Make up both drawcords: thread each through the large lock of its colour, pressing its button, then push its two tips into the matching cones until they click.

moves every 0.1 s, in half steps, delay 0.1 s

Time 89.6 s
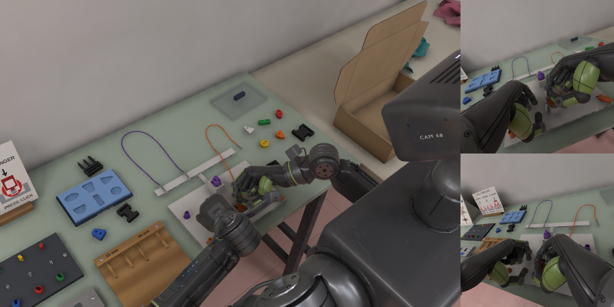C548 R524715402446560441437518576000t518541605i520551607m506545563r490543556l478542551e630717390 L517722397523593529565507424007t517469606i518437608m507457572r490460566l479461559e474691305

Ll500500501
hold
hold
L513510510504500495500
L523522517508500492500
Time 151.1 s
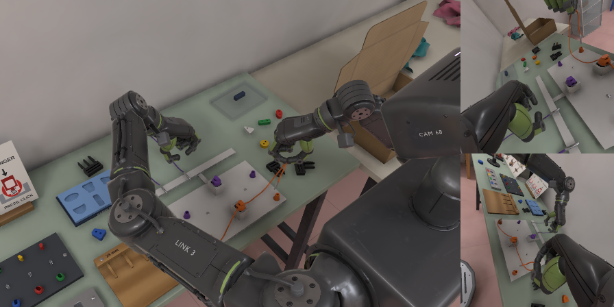C548 R549694418495600494401496515000t518539606i519550608m507545563r490543556l478542551e633693431 L487714436509599492423502436006t517468607i518437608m506457574r490460566l479461559e477663355

hold
hold
hold
hold
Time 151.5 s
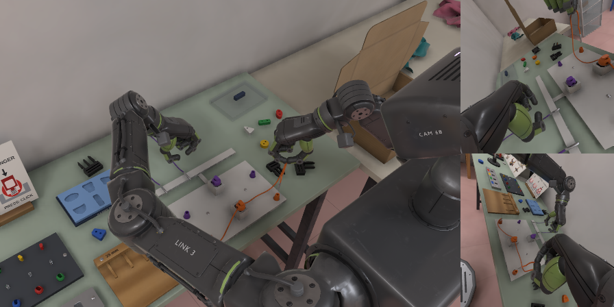C548 R549695418496600494401497515000t518539606i519550608m507545563r490543556l478542551e633693431 L487714436509599492423502436006t517468607i518437608m506457574r490460566l479461559e477663355

hold
hold
hold
hold
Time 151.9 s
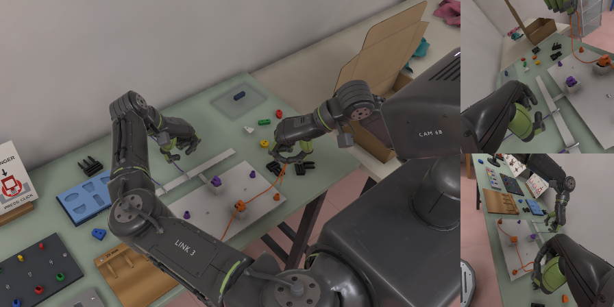C548 R549695418496600494401497515000t518539606i519550608m507545563r490543556l478542551e633693431 L487714436509599492423502436006t517468607i518437608m506457574r490460566l479461559e477663355

hold
hold
hold
hold
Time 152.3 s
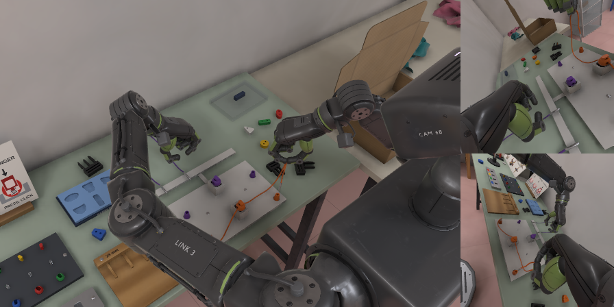C548 R549695418496600494401497515000t518539606i519550608m507545563r490543556l478542551e633693431 L487714436509599492423502436006t517468607i518437608m506457574r490460566l479461559e477663355

hold
hold
hold
hold
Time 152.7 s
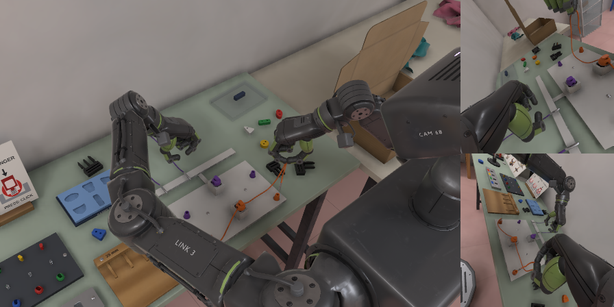C548 R549695418496600494401497515000t518539606i519550608m507545563r490543556l478542551e633693431 L487714436509599492423502436006t517468607i518437608m506457574r490460566l479461559e477663355

hold
hold
R499500497
R499504497
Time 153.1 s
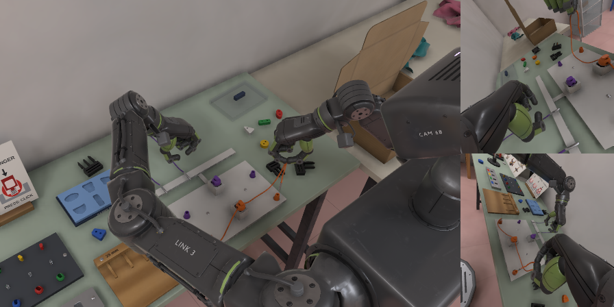C548 R549695418496600494401497515000t518539606i519550608m507545563r490543556l478542551e633693431 L487714436509599492423502436006t517468607i518437608m506457574r490460566l479461559e477663355

R500506500
R500508500
R500508500
R499506497
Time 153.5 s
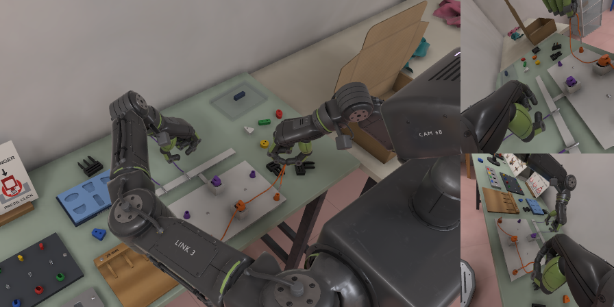C548 R549696419496600494401497515000t518539606i519550608m507545563r490543556l478542551e634694430 L487714436509599492423502436006t517468607i518437608m506457574r490460566l479461559e477663355

R499504497
R499504497
R501506498
R501506498
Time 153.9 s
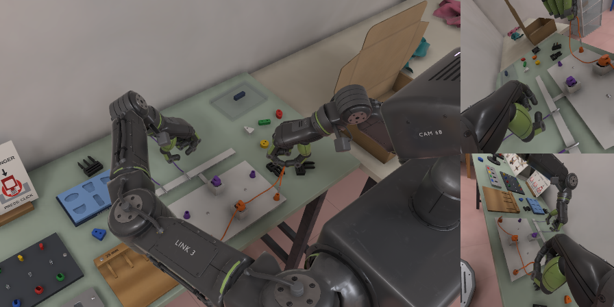C548 R548698419496600494401497515000t518539606i519550608m507545563r490543556l478542551e634694429 L487714436509599492423502436006t517468607i518437608m506457574r490460566l479461559e477663355

R501504498
R501504498
R501508498
R501510498
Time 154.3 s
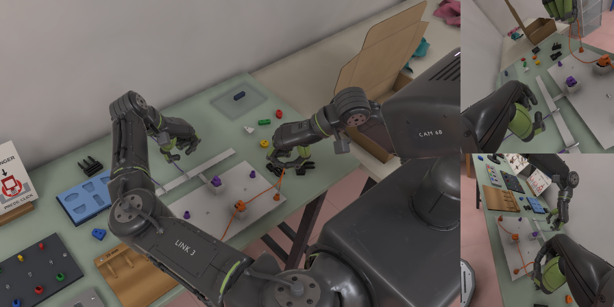C548 R548700419496600494401497515000t518539606i519550608m507545563r490543556l478542551e635695429 L487714436509599492423502436006t517468607i518437608m506457574r490460566l479461559e477663355

R499510497
R499510497
R501510498
R501508498
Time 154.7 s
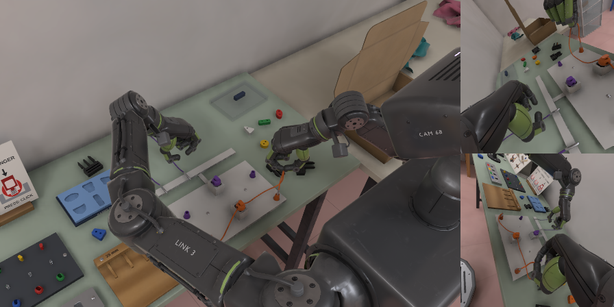C548 R548702419496600494401497515000t518539606i519550608m507545563r490543556l478542551e637695427 L487714436509599492423502436006t517468607i518437608m506457574r490460566l479461559e477663355

R501504498
hold
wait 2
Rt501506497i501495496m500500501r500500501
Rt500501498i500501498m500498503r500499504l500499501
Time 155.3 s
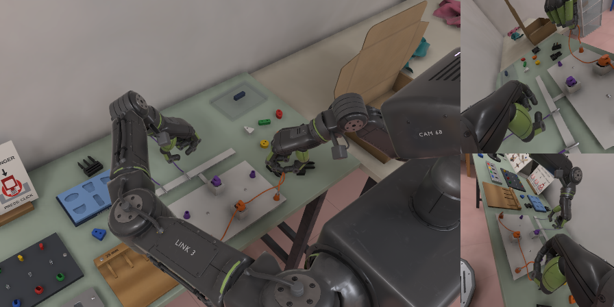C548 R548703419496600494401497515000t518539606i519550608m507545563r490543556l478542551e638696427 L487714436509599492423502436006t517468607i518437608m506457574r490460566l479461559e477663355

Rt500495500i499509500m500498508r500498508l501498506
Rt500493501i499511500m500499509r500499506l500498505
Rt500493501i499509501r500500502l500499503
Rm499501503r500500502l500500502
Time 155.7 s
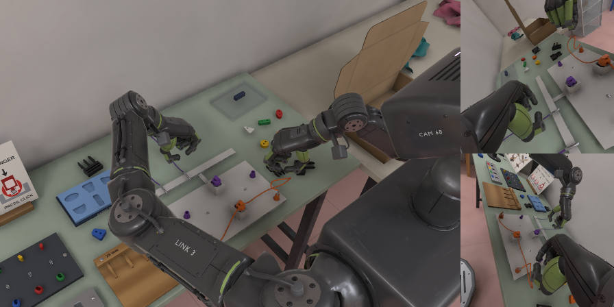C548 R548703419496600494401497515000t518535606i518558608m507543570r490541563l479539556e638696427 L487714436509599492423502436006t517468607i518437608m506457574r490460566l479461559e477663355

Rt500499500m499501502
Rr500500502
Rm500500501r500500502l501500502
Rr500499501
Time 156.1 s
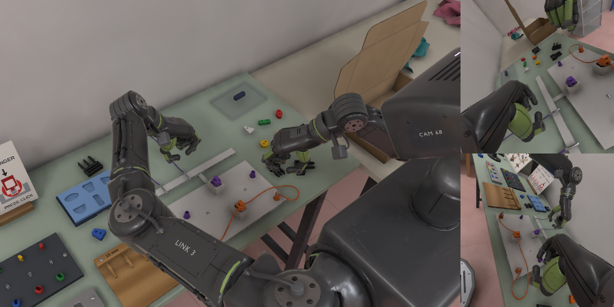C548 R548703419496600494401497515006t517532606i518563608m506544574r490541565l479539558e638696427 L487714436509599492423502436006t517468607i518437608m506457574r490460566l479461559e477663355

Rr500499501
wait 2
R500506496502500501500t500505500i500495500
R499516493504500500500
R500520491504500500500i500495500
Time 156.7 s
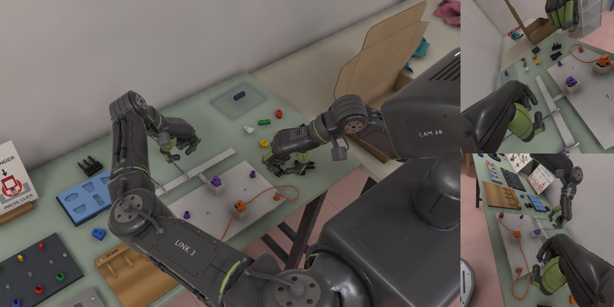C548 R548705419496600495401496515003t517534606i518560608m506544574r490540566l479539559e638696426 L487714436509599492423502436006t517468607i518437608m506457574r490460566l479461559e477663355

R498522490506500501500i501495500
R498524490507502499500i501495500
R500520491t500496500i501494499
R500516491504500500500t500500499i500497498
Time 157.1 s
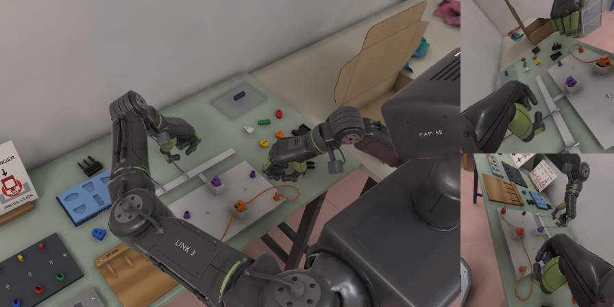C548 R548710417496600499401496515000t517537606i519554608m506544574r490540566l479539559e639698424 L487714436509599492423502436006t517468607i518437608m506457574r490460566l479461559e477663355

R500512496t501509495i501491494m500500498r500500498l500500498
R499512497t500504500i500499500m501500500r499500500l500500501
R501516498t500503502m500500501r500500501l500500501
R501516498t500503502m500500501r500500501
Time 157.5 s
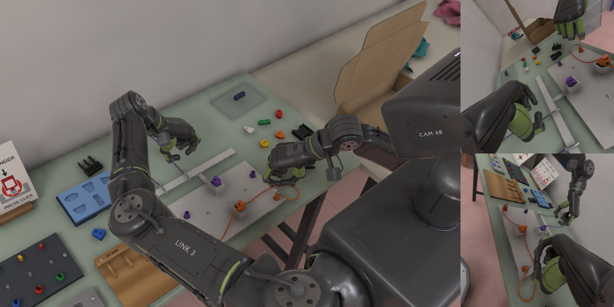C548 R548714417496600500401496515000t517539606i520551607m507543574r490540566l479539560e641699421 L487714436509599492423502436006t517468607i518437608m506457574r490460566l479461559e477663355

R501514498t500504500
Rt500502498i500497499m500500499r500500499l500500499
Rt501502498m500500497r500500497l500500498
R501498498m500500497l501500497
